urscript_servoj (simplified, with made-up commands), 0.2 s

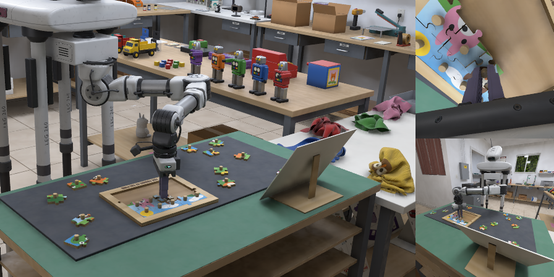R joints -33 96 91 104 85 88 56, 712 -160 40, 0 0 -100, -80 59 0, 10. Torso joints 618. Base. Camera 1732 -1289 750, -57 75 -33, 78 62 5
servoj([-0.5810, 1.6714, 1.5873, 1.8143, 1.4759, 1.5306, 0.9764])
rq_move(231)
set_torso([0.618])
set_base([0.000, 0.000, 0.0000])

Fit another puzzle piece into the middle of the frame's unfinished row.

servoj([-0.5791, 1.6675, 1.5923, 1.8109, 1.4808, 1.5271, 0.9781])
rq_move(255)
